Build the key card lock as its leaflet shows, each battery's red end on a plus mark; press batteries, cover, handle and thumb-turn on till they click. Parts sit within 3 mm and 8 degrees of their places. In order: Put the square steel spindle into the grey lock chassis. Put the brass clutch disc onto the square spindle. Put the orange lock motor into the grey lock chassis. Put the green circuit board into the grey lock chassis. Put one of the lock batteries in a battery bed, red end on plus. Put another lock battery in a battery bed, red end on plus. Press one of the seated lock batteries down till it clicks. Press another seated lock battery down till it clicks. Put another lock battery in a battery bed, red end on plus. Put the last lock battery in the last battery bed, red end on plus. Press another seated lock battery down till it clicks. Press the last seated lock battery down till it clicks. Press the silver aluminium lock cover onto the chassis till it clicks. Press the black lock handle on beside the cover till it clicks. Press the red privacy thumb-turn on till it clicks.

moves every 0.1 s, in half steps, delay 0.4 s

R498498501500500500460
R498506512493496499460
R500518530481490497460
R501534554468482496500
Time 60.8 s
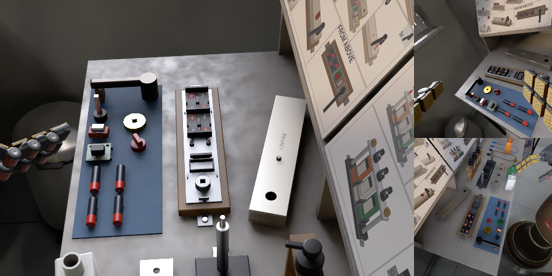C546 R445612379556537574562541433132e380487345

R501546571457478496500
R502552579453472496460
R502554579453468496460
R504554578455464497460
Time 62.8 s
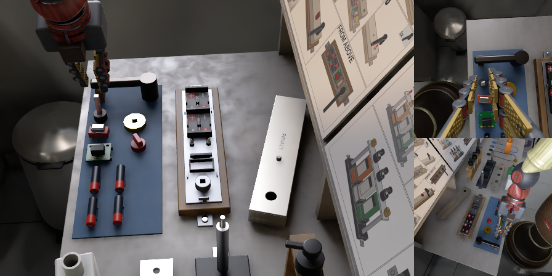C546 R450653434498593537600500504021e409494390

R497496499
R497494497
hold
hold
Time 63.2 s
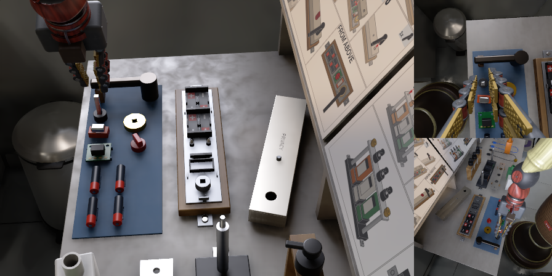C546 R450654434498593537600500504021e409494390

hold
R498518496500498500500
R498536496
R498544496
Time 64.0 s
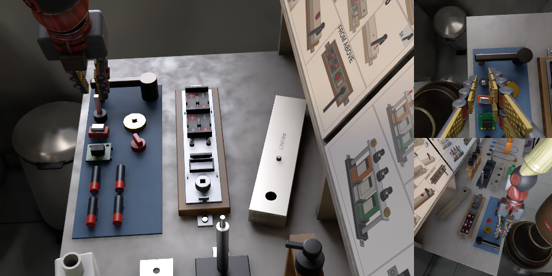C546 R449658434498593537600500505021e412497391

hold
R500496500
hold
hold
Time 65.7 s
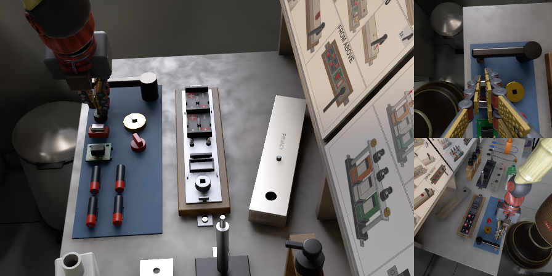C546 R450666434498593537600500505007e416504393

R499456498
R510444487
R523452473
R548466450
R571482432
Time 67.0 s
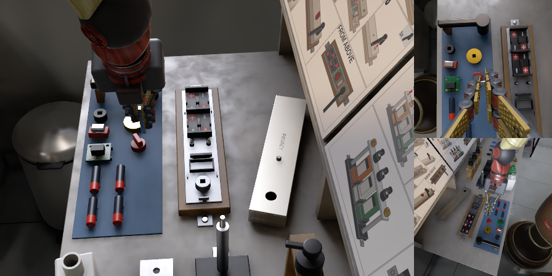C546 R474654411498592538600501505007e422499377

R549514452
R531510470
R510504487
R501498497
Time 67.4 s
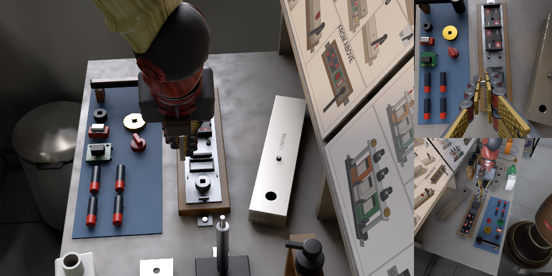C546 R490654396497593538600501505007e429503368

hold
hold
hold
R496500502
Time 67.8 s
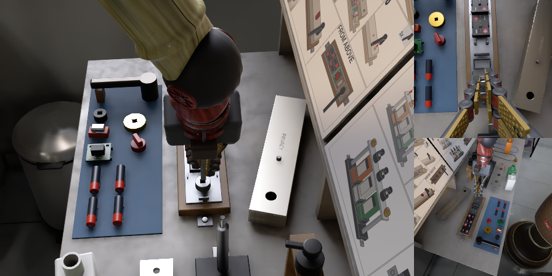C546 R496657390498593538600500505007e434508364

R494504502
R494508502
R496508502
R498506501
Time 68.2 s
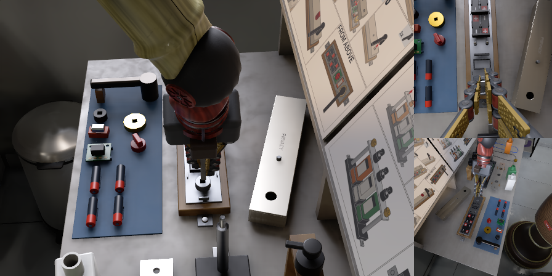C546 R496657390498593537600500505007e434508364

R498506501
R498506501
R496506502
R498506501
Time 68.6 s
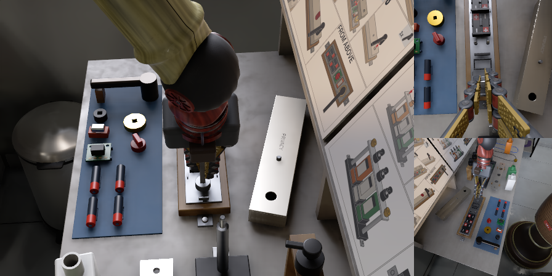C546 R496659391498593537600500505007e435509364

R497504499
R497502499
hold
hold
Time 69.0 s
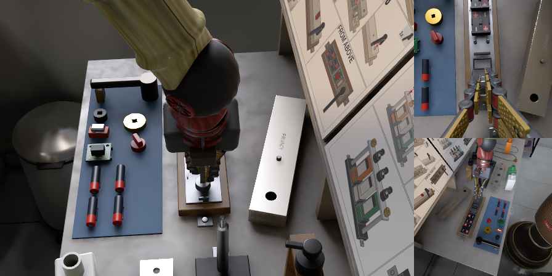C546 R496661391498593538600500505007e436510364

hold
hold
hold
R496494502
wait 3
R497496499500500500511
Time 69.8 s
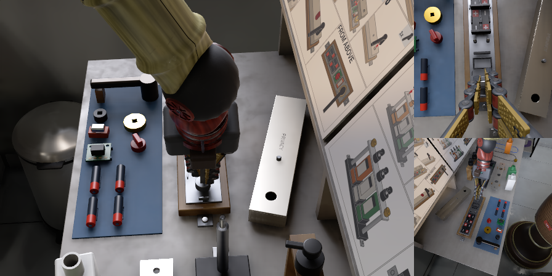C546 R496662391498593538600500505007e436511364

hold
hold
hold
hold
hold
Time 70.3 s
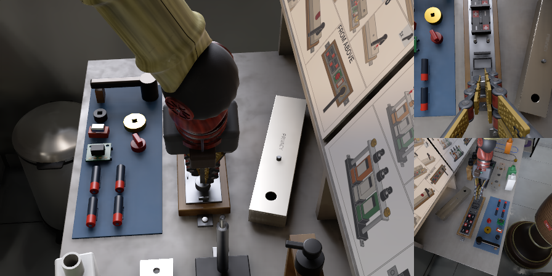C546 R496662391498593537600500505007e436511364

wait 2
R496472502500500500535
R496448502499498498500
R493430505500492496500
R485436511499484492500
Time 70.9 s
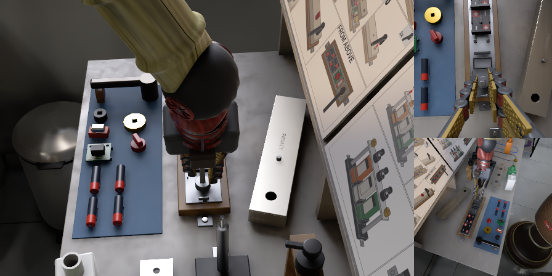C546 R496662391498593537600500505018e436511364

R478462524495464483500
R469492539494444474500
R462512548491432469500
R462514548491430467500
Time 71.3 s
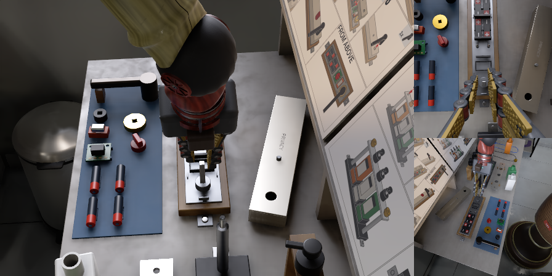C546 R495652391499593537600498508020e432506365

R459514547490430470500
R458514545489430472500
R459514547487428473500
R459514547487428473500
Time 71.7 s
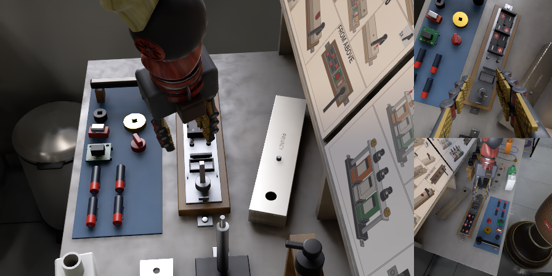C546 R489651399502594533587482546052e426501370

R459514547487428475500e487502542
R458516545486428476500e490504543
R461518546485426478500e492506544
R463520546483426481500
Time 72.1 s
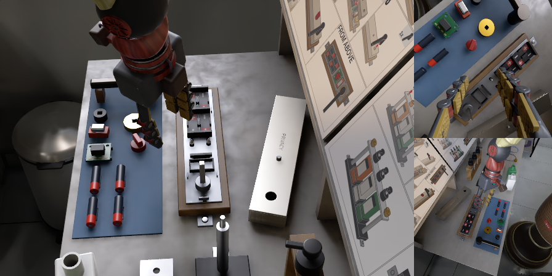C546 R481654408506596527549474583053e421500377

R464520545483428481500
R464522543484428483500
R464526539483430485500
R471526534484436487500
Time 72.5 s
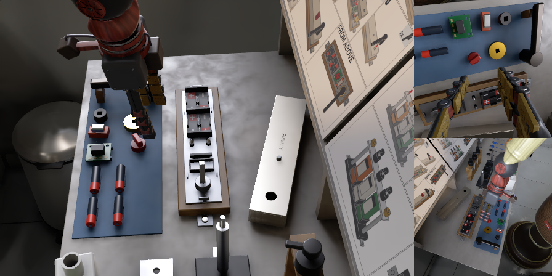C546 R473659418510597521497479598053e417499385

R478522524487452490500
R485514517493468494500
R494504507497484497500
hold
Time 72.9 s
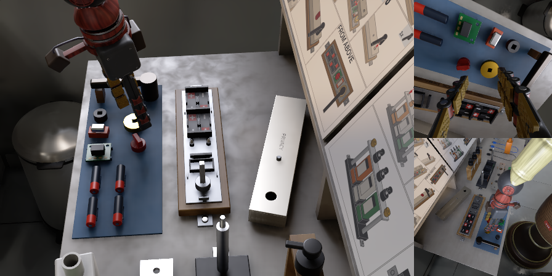C546 R467664426512598514448494585053e415502394

R499496498
hold
hold
hold
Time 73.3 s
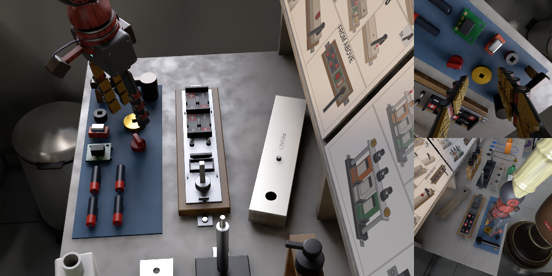C546 R464667430513598512432501573053e415504399

hold
R500498496
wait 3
R499514498500504500500
R498528496500506500500
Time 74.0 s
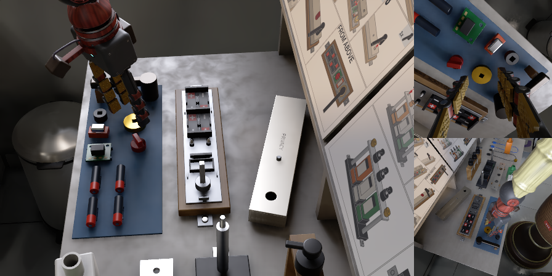C546 R464667430513598512432500573053e415504399

R498526496
hold
hold
hold
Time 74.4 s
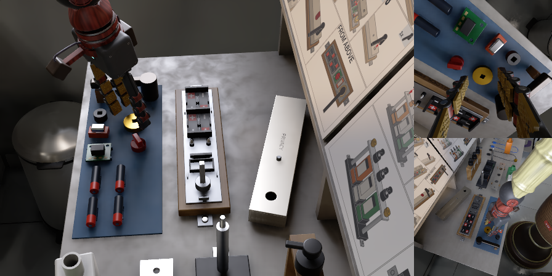C546 R464669429513598511433500574053e416504399

hold
R499498498500500500477
hold
R497498499
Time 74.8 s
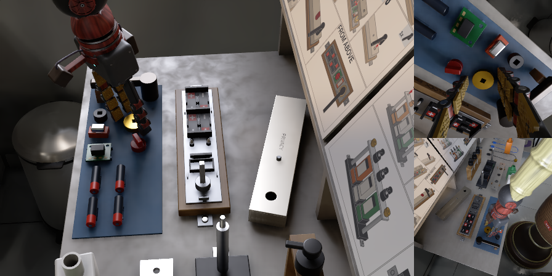C546 R464671429513598511434500575053e418507400

hold
hold
hold
hold
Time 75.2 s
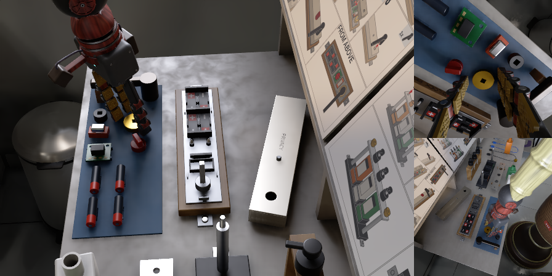C546 R465671429513598511434500575053e418507400

hold
hold
hold
hold
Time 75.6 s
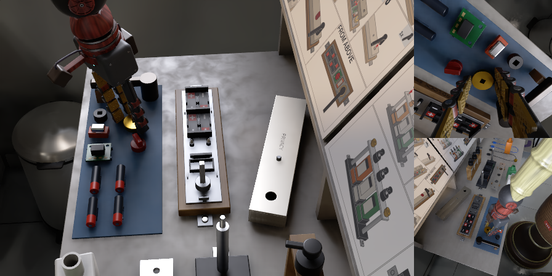C546 R464671429513598511434500575040e418507401

hold
R502472495
R509450485500502500500
R530436457502504499500
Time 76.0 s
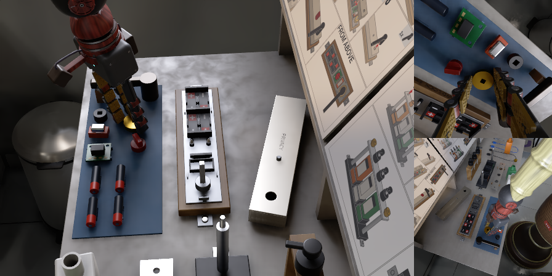C546 R464671429513598511434500575039e418507401

R551440429500508500500
R564444413500510500500
R567448412498510501500
R568448409498508501500
R569450411497508499500
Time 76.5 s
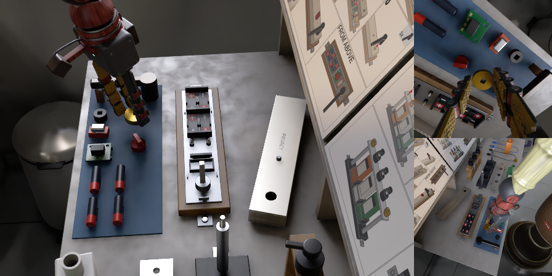C546 R467664426514598511435500576039e415502396

R565466412499510498500
R561486416499510498500
R547502435
R533506458497504499500
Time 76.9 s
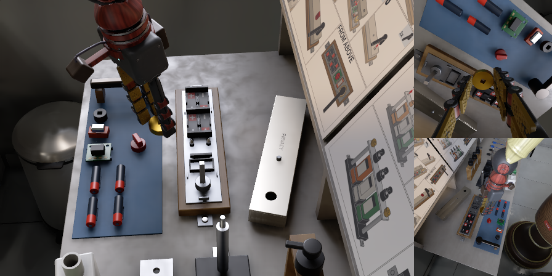C546 R480654409513598511439499580039e416497384

R514504481
hold
hold
hold
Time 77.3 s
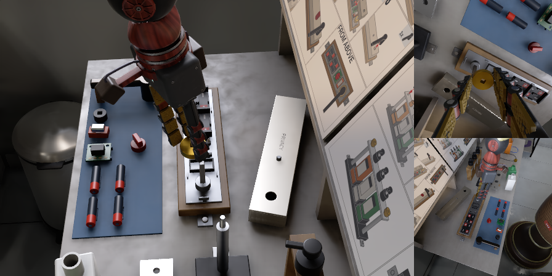C546 R493650393514598511444499583039e420498375

hold
hold
hold
R496496502
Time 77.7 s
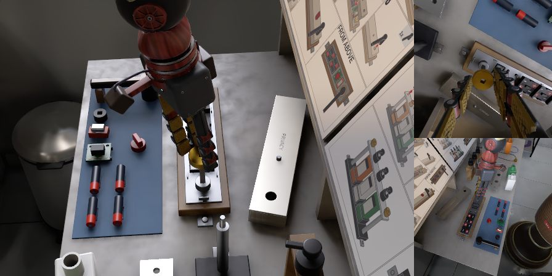C546 R495651390515599509445500583039e421499374

hold
R496496502
hold
hold
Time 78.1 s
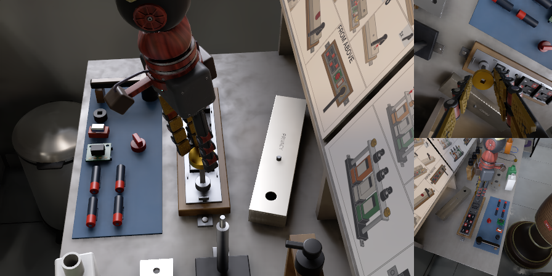C546 R495651390514599509445500583039e421499374

R498502501
R496508500
R496512500502500499500
R497512499
R497514499
R498520501
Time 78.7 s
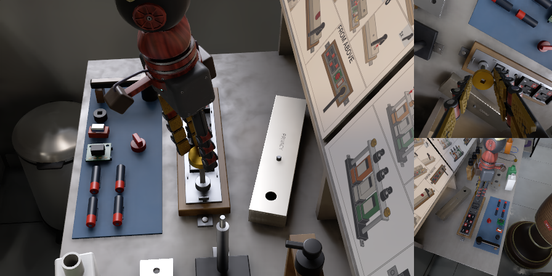C546 R495652390515599509445500583039e421499375

R498526501
R498530501
R498530501
R498526501
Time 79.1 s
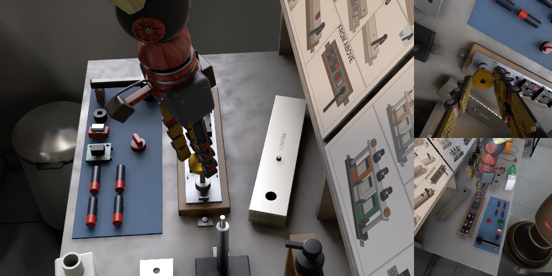C546 R494655390515598510445500583039e423501374

R496516500
hold
hold
R498496501
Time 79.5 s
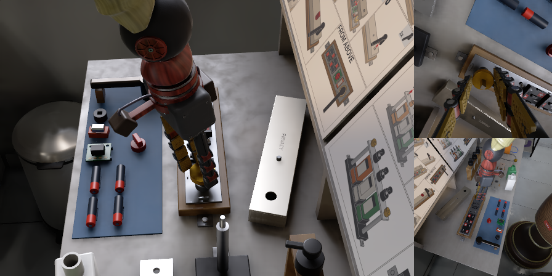C546 R495662390515598510445500583039e427505375

hold
R498496501500500500511
hold
hold
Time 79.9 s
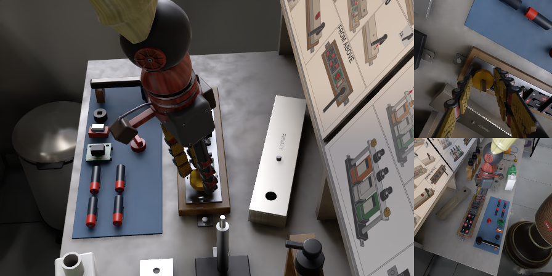C546 R494664390515598510445500583039e428507375

hold
hold
hold
hold
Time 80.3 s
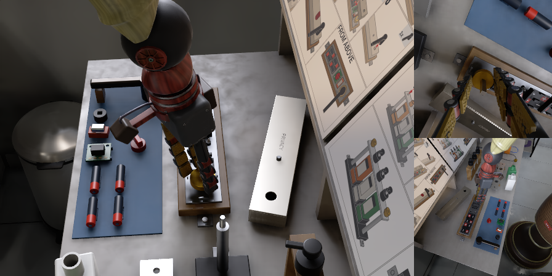C546 R495664390515598510445500583039e428507375

hold
hold
hold
R496474500
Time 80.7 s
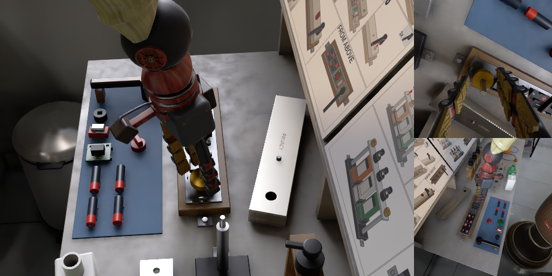C546 R495664390515598510445500583050e428507375

R489450500497496499500
R470434500495486498500
R445442503492476497500
R433460515490468498500
R431480531488464498500
R435502546487464501500
R439514558488464503500
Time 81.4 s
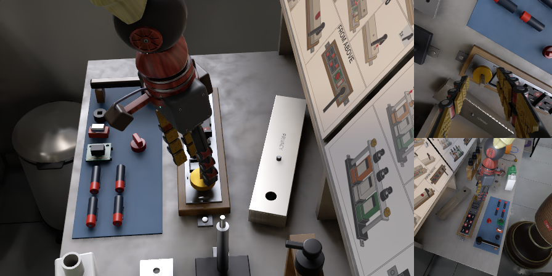C546 R492657390515598509442501581050e423501375

R439522562489464505500
R439522562489464505500
R439520562490466506500
R439520562491466510500
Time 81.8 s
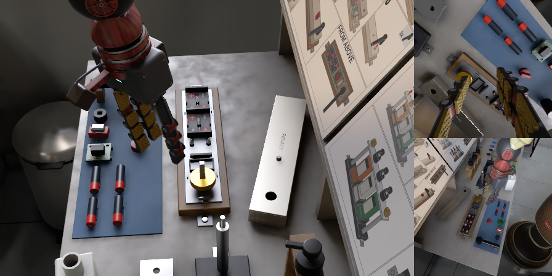C546 R479652396515599505424508565050e413495379

R440522559490466513500
R441524557490466513500
R445522551492468512500
R449520545492472512500
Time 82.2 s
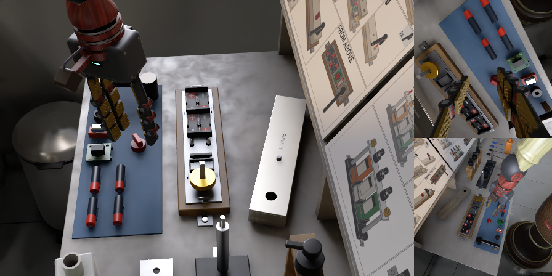C546 R467657408511599500410510543050e411496388

R460516529496480510500
R475508519497486508500
R488502507
hold
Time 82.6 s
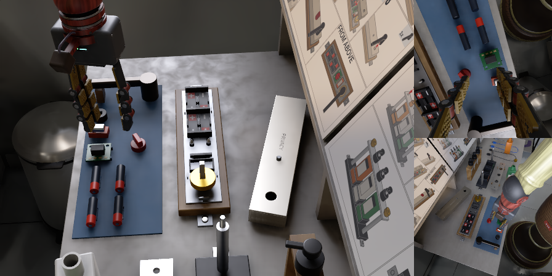C546 R456662420504600494402505520050e411500399

hold
hold
hold
hold
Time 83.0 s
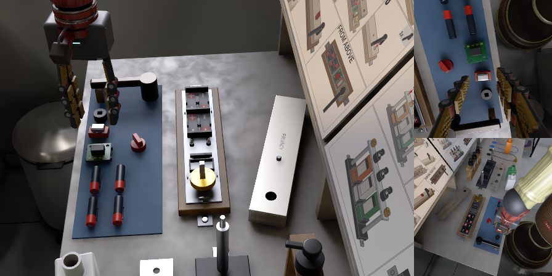C546 R450665425499600491400500509050e411502404

R501496497
hold
hold
R498498496
hold
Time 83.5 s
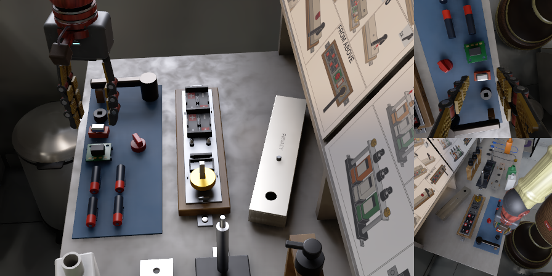C546 R450665425499600491400500509050e411502404

hold
R499514498500494500487
R499528498500490500500
R499526498
hold
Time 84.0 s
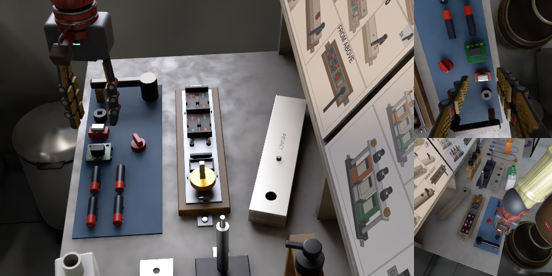C546 R450665424499600491400500509050e411502404

hold
hold
hold
hold
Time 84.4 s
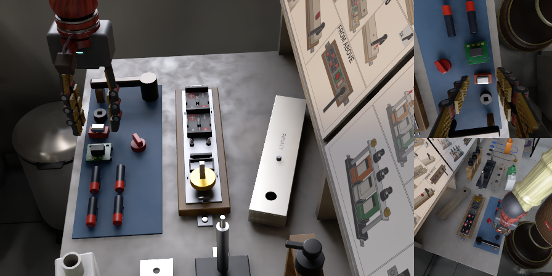C546 R450669425499600491400500505050e413505405

hold
R499498498502500499477
hold
R499498498500500500500
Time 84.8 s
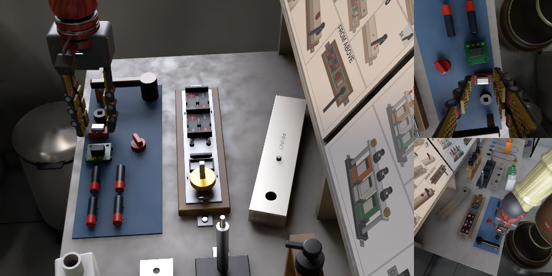C546 R450669424499600491400500505037e413505405

hold
hold
hold
hold
hold
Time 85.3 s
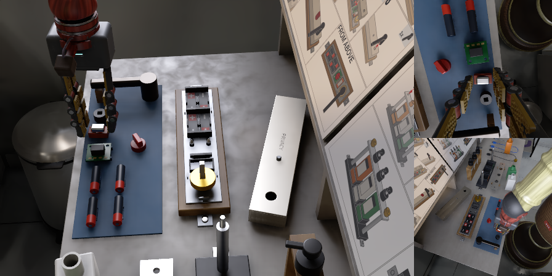C546 R450669424500600492400500505036e413505405

hold
hold
hold
hold
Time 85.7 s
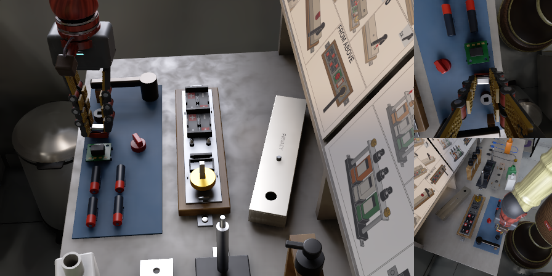C546 R450669425499600491400500505024e413505405

R504474494
R515452489
R546450475497496497500
R578466457494494496500
R597478447492494497500
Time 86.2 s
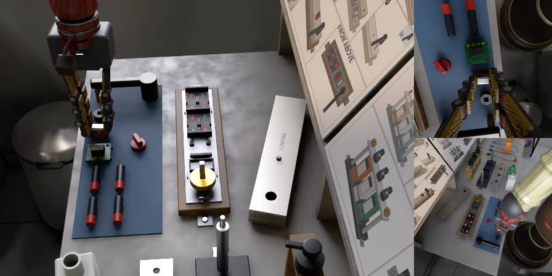C546 R450669425499600491400500505023e413505405

R605480446492494497500
R603480445491492495500
R601482445492492492500
R597492447492492492500
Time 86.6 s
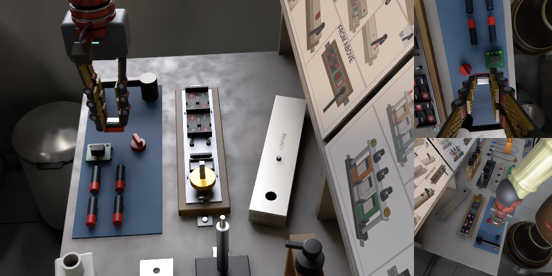C546 R461661419501599489400502502023e413501400

R589504453491494495500
R567512464492496497500
R543512478
R517506489498498496500
